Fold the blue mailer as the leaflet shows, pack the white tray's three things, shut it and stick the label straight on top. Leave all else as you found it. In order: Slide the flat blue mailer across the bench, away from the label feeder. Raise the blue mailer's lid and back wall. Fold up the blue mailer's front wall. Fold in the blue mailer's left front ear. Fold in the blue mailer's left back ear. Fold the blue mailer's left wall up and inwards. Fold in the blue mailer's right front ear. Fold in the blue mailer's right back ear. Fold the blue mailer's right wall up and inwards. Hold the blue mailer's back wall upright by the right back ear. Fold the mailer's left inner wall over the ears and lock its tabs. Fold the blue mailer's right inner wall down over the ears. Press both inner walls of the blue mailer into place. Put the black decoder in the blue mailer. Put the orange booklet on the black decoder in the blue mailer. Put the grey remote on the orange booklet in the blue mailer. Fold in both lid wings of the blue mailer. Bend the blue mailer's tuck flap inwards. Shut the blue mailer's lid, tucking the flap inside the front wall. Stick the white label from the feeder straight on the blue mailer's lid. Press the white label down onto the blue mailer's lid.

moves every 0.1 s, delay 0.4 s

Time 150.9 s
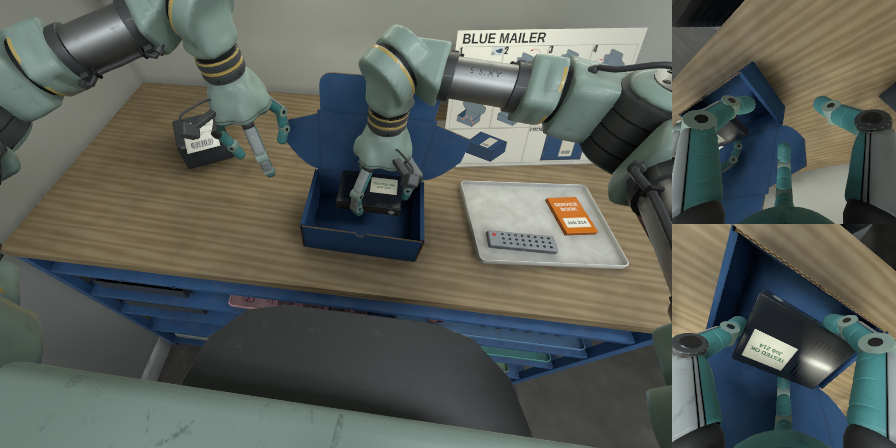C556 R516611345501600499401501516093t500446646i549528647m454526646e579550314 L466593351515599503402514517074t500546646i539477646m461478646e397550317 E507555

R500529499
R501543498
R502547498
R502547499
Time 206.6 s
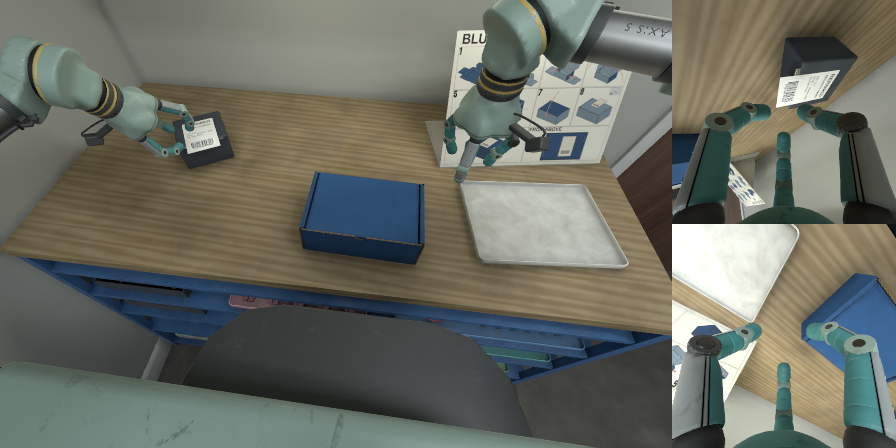C556 R558597351509599509400509499059t500462647i532518647m467519647e606537300 L414605380524583551416492553036t500526646i522487646m478487647e368564287 E507555

L499514498519500491500
L499515497521500489500
L500514497522501489500
L500514498522501489500
L501514499522501489500
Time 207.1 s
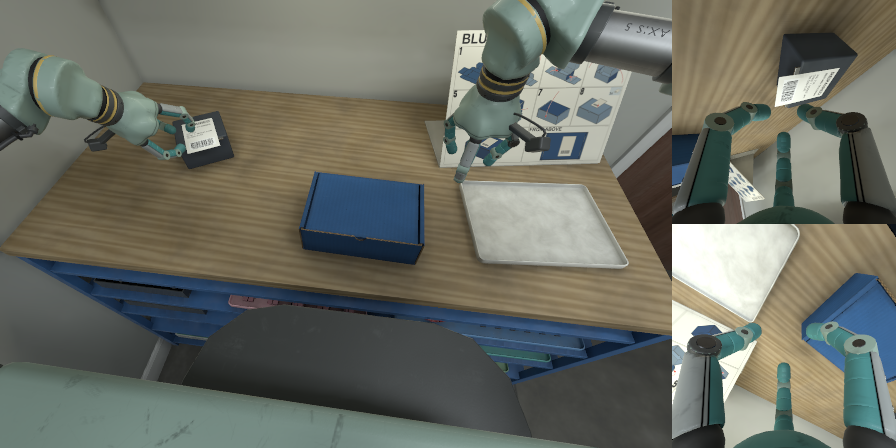C556 R558597351509599509400509499059t500462647i532518647m467519647e606537300 L414607380527578556415491553036t500526646i522487646m478487647e367565285 E507555

L502514500522500489500
L503515503520500490500
L505517506518500491500
L509517513
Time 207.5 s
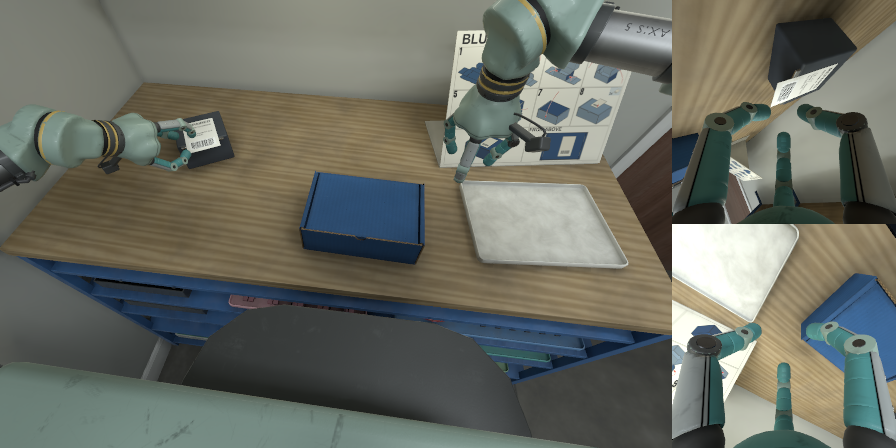C556 R558597351509599509400509499059t500462647i532518647m467519647e606537300 L414612380535560572415489551036t500526646i522487646m478487647e363569275 E507555

L512517519507500497500
L513512521
L512509518
L508504511
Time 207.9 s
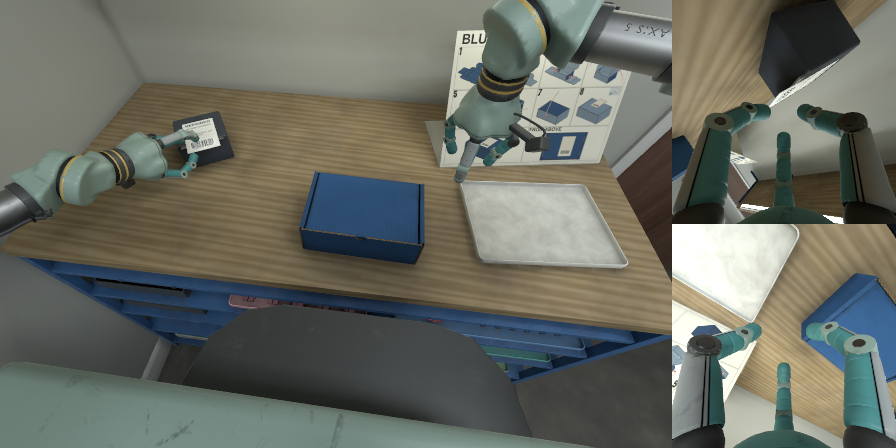C556 R558597351509599509400509499059t500462647i532518647m467519647e606537300 L415617383541538583413488548036t500526646i522487646m478487647e364578271 E507555

hold
hold
L501498499
hold
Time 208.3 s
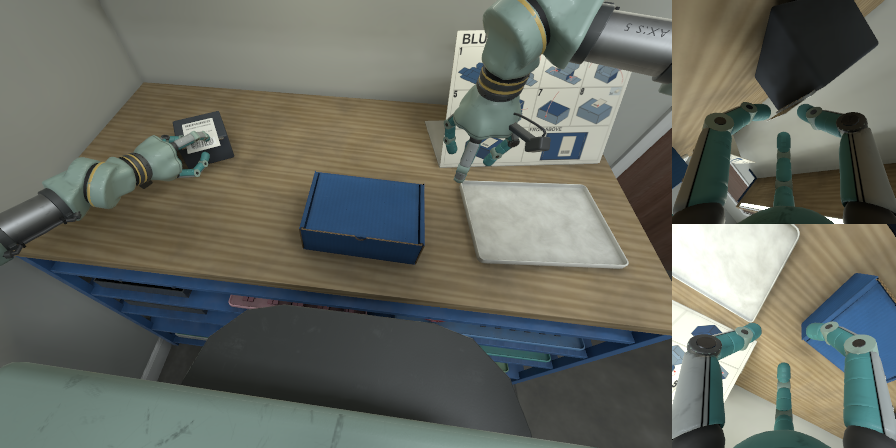C556 R558598351509599509400509499059t500462647i532518647m467519647e606537300 L418621389541536584413487548036t500526646i522487646m478487647e368583276 E507555

hold
Lt500496500i497502500m504502500
Lt500495500m504503500
Li497502500m505503500
Lt500495500i497502500m505503500
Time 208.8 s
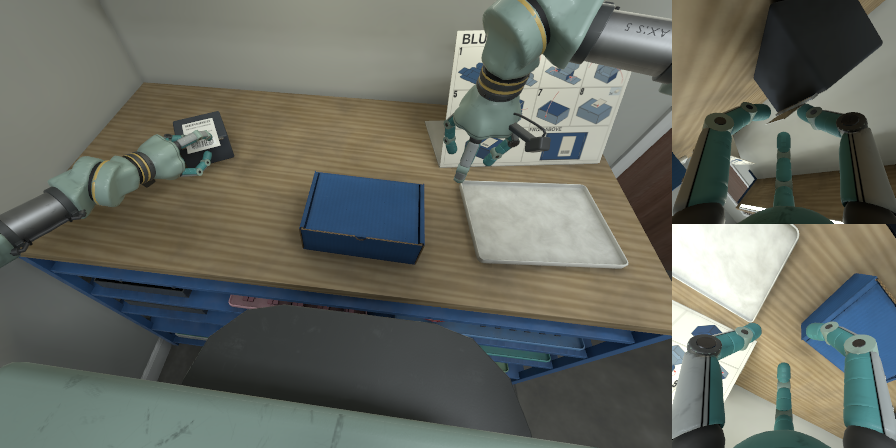C556 R558597351509599509400509499059t500462647i532518647m467519647e606537300 L419621390541536584413487548036t500526646i522487646m478487647e368584276 E507555

Lt500495500i497502500m505503500
Li497502500m505503500
Lt500495500i496502500m505503499
Lt500495500m505503499
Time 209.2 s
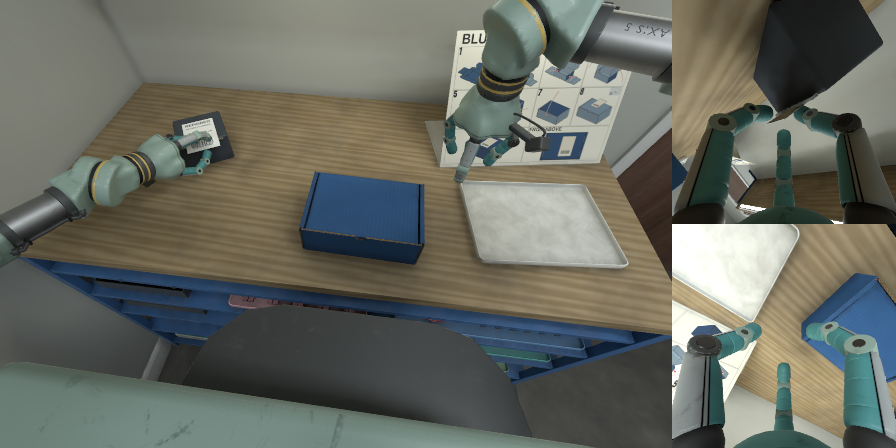C556 R558597351509599509400509499059t500462647i532518647m467519647e606537300 L418621390541536584413487548026t500521646i519489646m483490647e368584276 E507555

Lt500495500i496502500m505503500
Lt500495500i496502500
Lt500495500i496502500m504502500
Lt500495500i496502500m505503500
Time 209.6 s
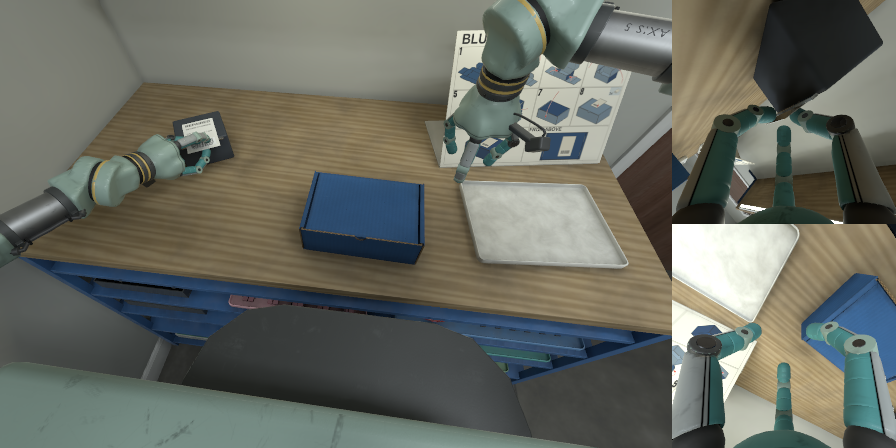C556 R558597351509599509400509499059t500462647i532518647m467519647e606537300 L418621390541536584413487548016t500515646i516491646m488493647e368584276 E507555

Lt500495500i496503500
Lt500494500i495503500m504502500
Lt500496498i496503498m504502498
Lt500492495i491506494m508505494
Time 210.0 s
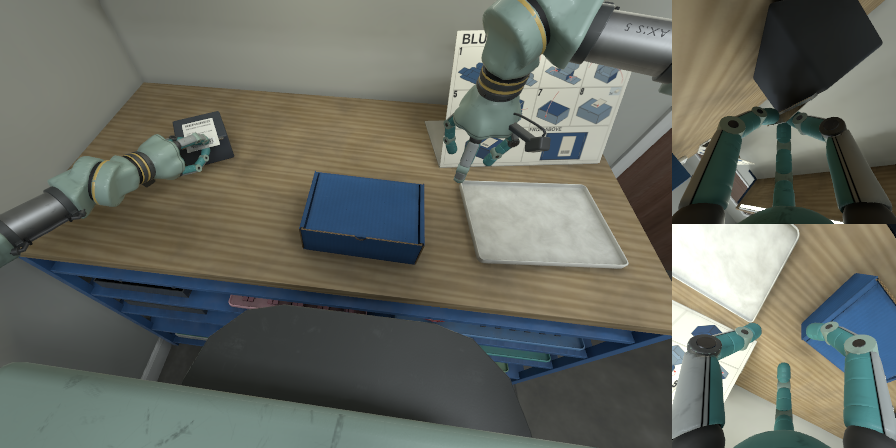C556 R558597351509599509400509499059t500462647i532518647m467519647e606537300 L418621390541536584413487548006t500510647i512492647m493496647e368584276 E507555

Lt500489492i486509490m513508490
hold
L502498497t500488494i487509492m512508492e500495504
L502489495m512508492e497491502
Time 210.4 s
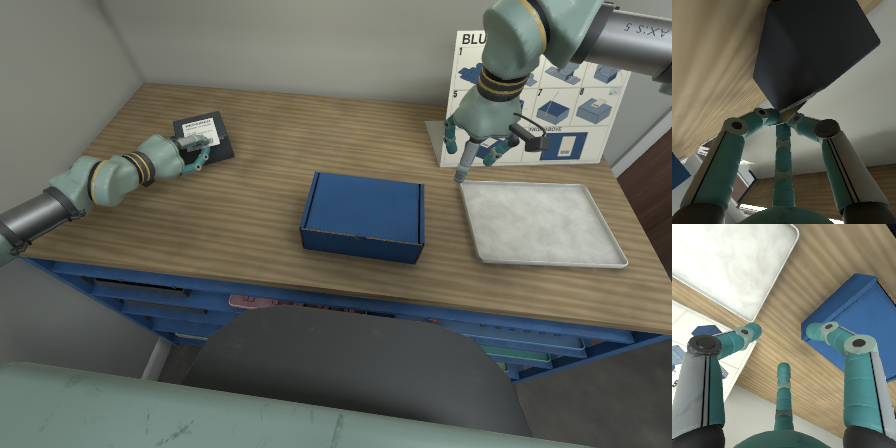C556 R558597351509599509400509499059t500462647i532518647m467519647e606537300 L418621390541535584413487548003t500508648i511493648m495496647e368584276 E507555

L503478493e495489499
L504468491
L504462490
L504460490t500492496i492504496m508506495
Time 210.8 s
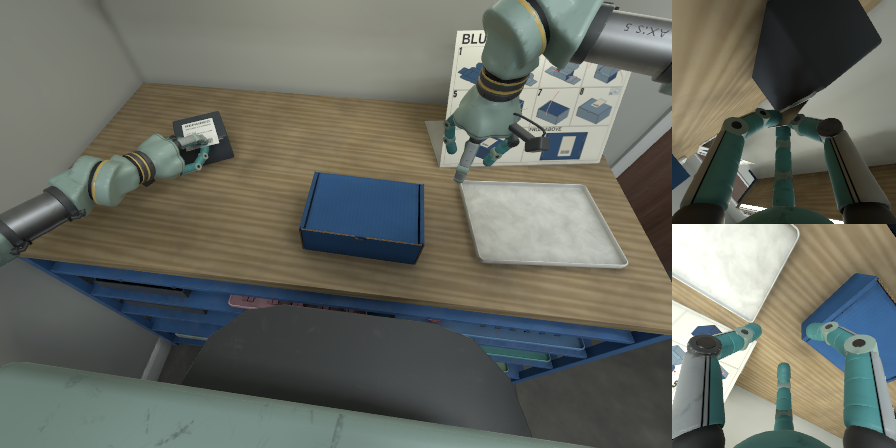C556 R558598351509599509400509499059t500462647i532518647m467519647e606537300 L418620390541535584413487548000t500507647i509495646m496497646e368583276 E507555

L508461490500501500500
L523462486498504499500
L541464481495507499500i492505495
L556466476492510499500e504490516
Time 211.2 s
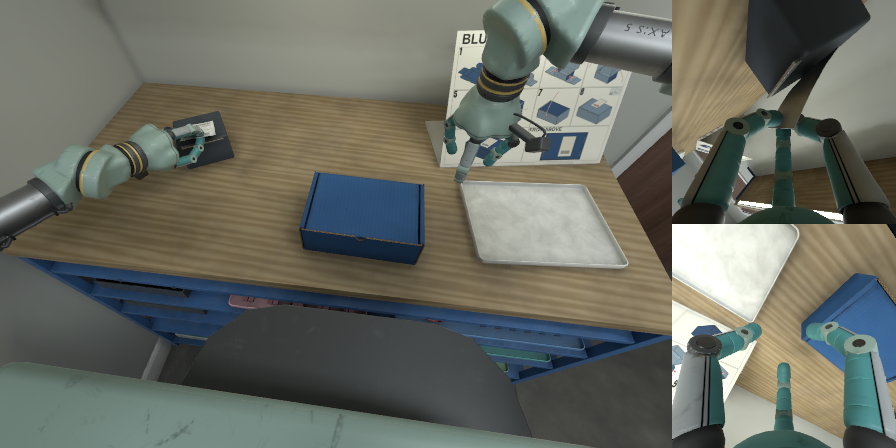C556 R558597351509599509400509499059t500462647i532518647m467519647e606537300 L419612388541536584413487548000t500507647i508495646m496497646e366580275 E507555

L564469473491511499500e508494521
L568474472491512499500e512498526
L570479471491512499500
L570485471491512499500
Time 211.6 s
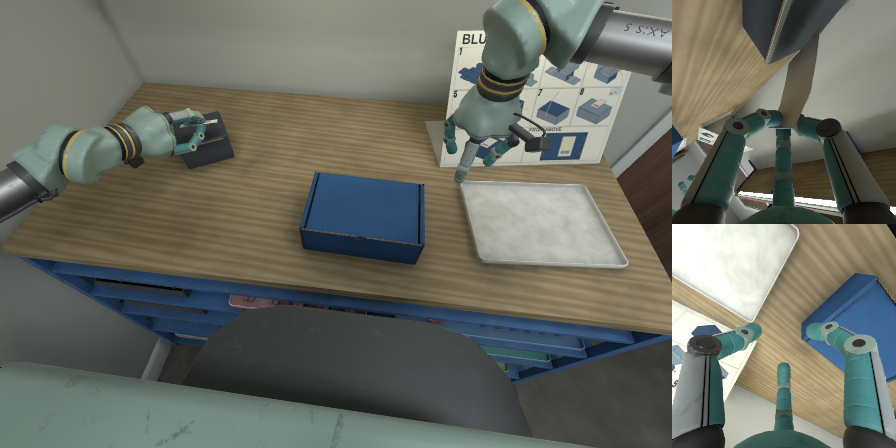C556 R558597351509599509400509499059t500462647i532518647m467519647e606537300 L426601384545538581415489552000t500507647i509495646m496497646e364575275 E507555

L571490471490512499500
L571494472490512499500
L572496471490512499500e532511539
L572497471491512499500e536510540
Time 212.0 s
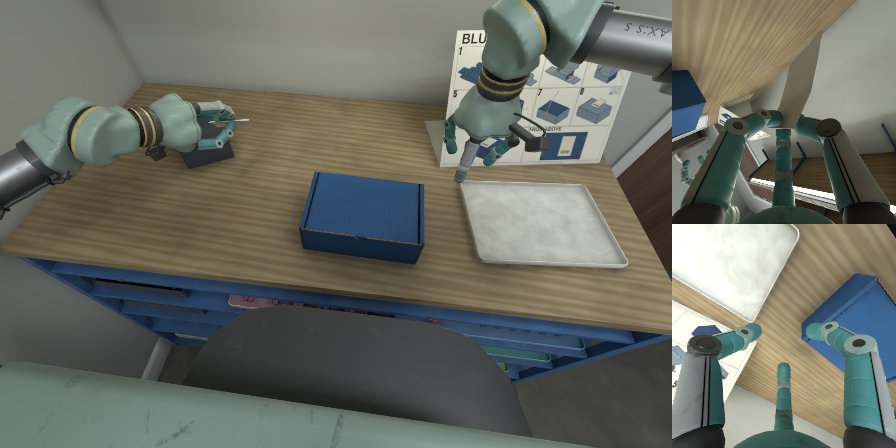C556 R558597351509599509400509499059t500462647i532518647m467519647e606537300 L450593375556545570423497563000t500507647i508495646m496497646e368575283 E507555

L572497471491512499500e540509541
L571498471491511499500e544509541
L571498472491511499500e548508541
L571498471491511499500
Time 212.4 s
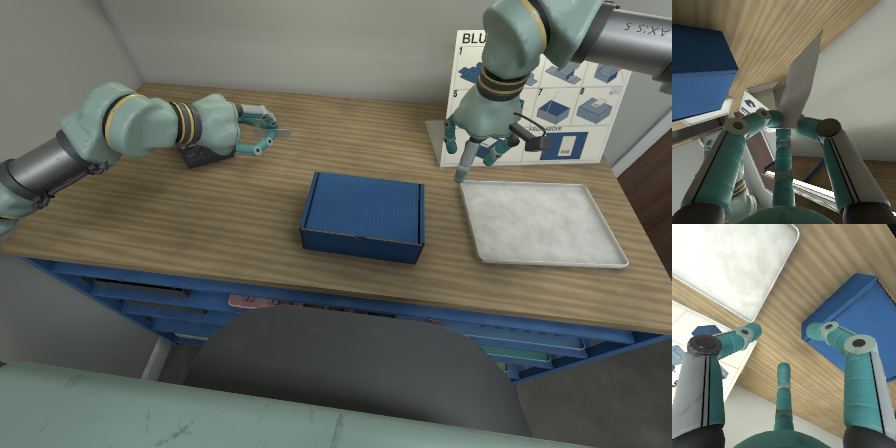C556 R558597351509599509400509499059t500462647i532518647m467519647e606537300 L469592367563551559430504571000t500507647i508495646m496497646e374578291 E507555

L572498471491512499500
L572498471490512499500
L568498473491511499500
L550498479493508500500
